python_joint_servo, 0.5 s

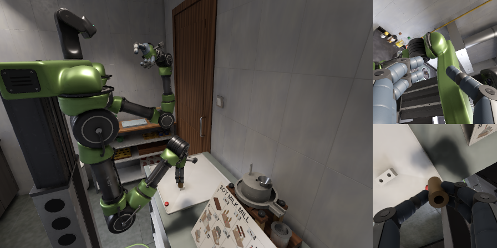R joints -13 -3 135 31 -103 145, 402 -88 225, -1 0 -100, -44 -90 0, 15, tips 0 -14 143, 12 17 146, -12 18 146. L joints 0 57 127 142 -64 148, 280 44 808, -51 -84 -19, -55 14 82, 34, tips 0 26 145, 12 -25 147, -12 -25 147. Torso joints 679. Base. Camera 155 -781 805, 35 86 -36, 92 -38 -1
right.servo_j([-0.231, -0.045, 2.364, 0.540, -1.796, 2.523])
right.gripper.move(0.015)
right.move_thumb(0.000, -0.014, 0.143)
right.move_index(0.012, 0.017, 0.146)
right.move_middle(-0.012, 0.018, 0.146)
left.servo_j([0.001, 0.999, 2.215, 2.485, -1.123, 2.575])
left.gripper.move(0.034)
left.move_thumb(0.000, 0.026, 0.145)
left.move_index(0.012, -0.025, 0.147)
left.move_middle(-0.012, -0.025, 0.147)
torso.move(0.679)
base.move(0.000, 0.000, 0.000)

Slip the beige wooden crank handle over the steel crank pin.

right.servo_j([-0.086, 0.324, 2.203, 0.558, -1.968, 2.648])
right.gripper.move(0.000)
right.move_thumb(0.000, 0.015, 0.127)
right.move_index(0.012, -0.010, 0.133)
right.move_middle(-0.012, -0.009, 0.133)
left.servo_j([0.000, 1.000, 2.217, 2.485, -1.122, 2.577])
